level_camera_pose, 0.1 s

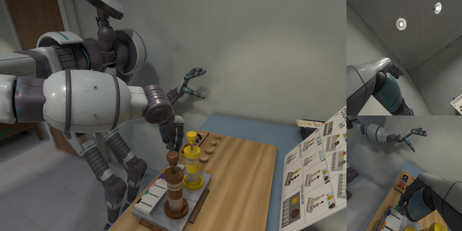R -21 405 626, 2 100 2, 48 -3 88, 0, tips 21 49 152, 33 67 154, 9 66 154. L 144 294 1070, 87 2 -50, 3 100 8, 119, tips 21 14 152, 30 -130 154, 6 -130 154. Base. Camera 543, -2 40 92, 100 5 0
R495601406502600502548497588000t500500500i500500500m500500500 L536573517587502450503600508119t500500500i500500500m500500500 B500500500

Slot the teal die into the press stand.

R488601394501600502548498588001t502520493i498491496m499490495 L536574517587502450503600508119
